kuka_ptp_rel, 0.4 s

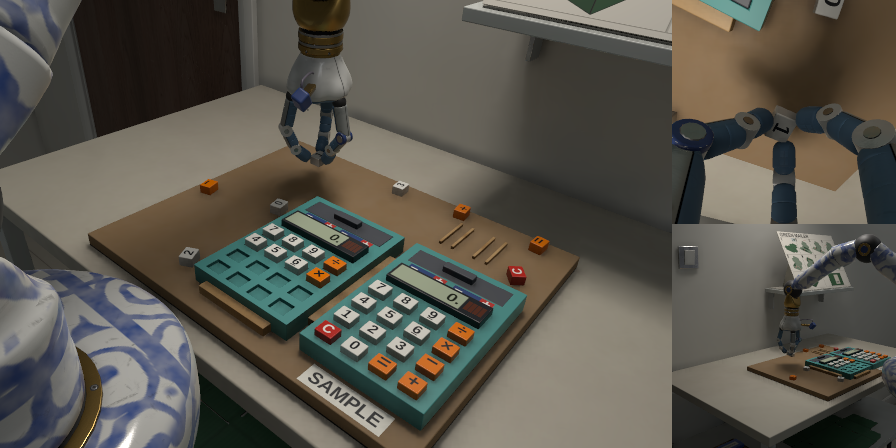R joints -21 48 -6 78 6 53 -73, 599 164 882, 2 1 -100, 7 100 1, 20, tips 0 -18 146, 16 9 146, -15 9 146. Torso joints 534. Base. Camera 17 -328 1252, 66 51 -55, 64 -77 5

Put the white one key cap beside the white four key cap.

PTP_REL {A1 -7.81, A2 -14.66, A3 -8.93, A4 29.97, A5 9.51, A6 -15.67, A7 30.24}
GRIP(5.6)
